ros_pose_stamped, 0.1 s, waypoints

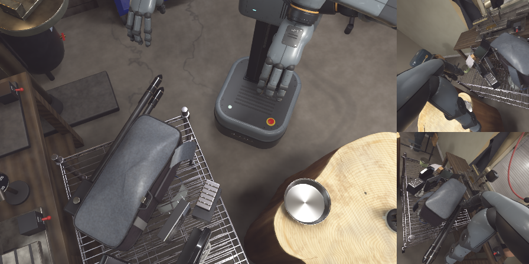R 442 -287 466, 0 0 -100, 100 0 0, 96, tips 17 -13 122, 29 106 124, 6 107 125, -18 107 121. L 507 75 536, 0 0 -100, -100 0 0, 96, tips 17 13 122, 29 -106 123, 6 -107 125, -18 -107 121. Camera 970 107 1219, -34 -18 -92, -40 92 -3
right_pose: {position: {x: 0.4416, y: -0.2873, z: 0.4665}, orientation: {x: -0.707, y: -0.707, z: 0.000, w: 0.000}}
right_gripper: {position: 0.0960}
right_thumb: {thumb_x: 0.0168, thumb_y: -0.0127, thumb_z: 0.1219}
right_index: {index_x: 0.0291, index_y: 0.1059, index_z: 0.1235}
right_middle: {middle_x: 0.0056, middle_y: 0.1070, middle_z: 0.1246}
right_ring: {ring_x: -0.0180, ring_y: 0.1068, ring_z: 0.1211}
left_pose: {position: {x: 0.5067, y: 0.0746, z: 0.5365}, orientation: {x: 0.707, y: -0.707, z: 0.000, w: 0.001}}
left_gripper: {position: 0.0960}
left_thumb: {thumb_x: 0.0169, thumb_y: 0.0127, thumb_z: 0.1220}
left_index: {index_x: 0.0291, index_y: -0.1060, index_z: 0.1235}
left_middle: {middle_x: 0.0056, middle_y: -0.1069, middle_z: 0.1246}
left_ring: {ring_x: -0.0180, ring_y: -0.1070, ring_z: 0.1210}

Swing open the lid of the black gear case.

right_pose: {position: {x: 0.4415, y: -0.2874, z: 0.4545}, orientation: {x: -0.707, y: -0.707, z: 0.000, w: 0.000}}
left_pose: {position: {x: 0.5065, y: 0.0747, z: 0.5251}, orientation: {x: 0.707, y: -0.707, z: 0.000, w: 0.001}}
